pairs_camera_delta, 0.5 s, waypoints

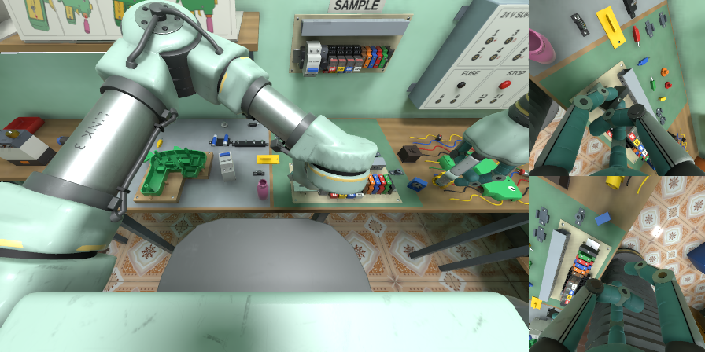R 398 1 398, 0 58 82, 0 82 -58, 30, tips 0 27 106, 18 11 146, -18 10 146. L 103 -17 490, 1 1 100, -2 -100 1, 16, tips 0 -28 106, 10 -2 148, -11 -1 148. Base. Head 0 55. Camera 476, 0 -58 -82

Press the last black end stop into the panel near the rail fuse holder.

R: position x=-1 y=-1 z=+0 thumb thumb_x=+0 thumb_y=+0 thumb_z=-1 index index_x=+1 index_y=+0 index_z=+0 middle middle_x=+0 middle_y=+0 middle_z=+0 | L: position x=+10 y=+20 z=+23 rotation rx=-0.1 ry=+0.4 rz=+0.0 grip=-15 thumb thumb_x=+0 thumb_y=+0 thumb_z=+0 index index_x=-15 index_y=+2 index_z=-7 middle middle_x=+14 middle_y=+2 middle_z=-6 | base forward=+0 left=+0 turn_left=+0.0
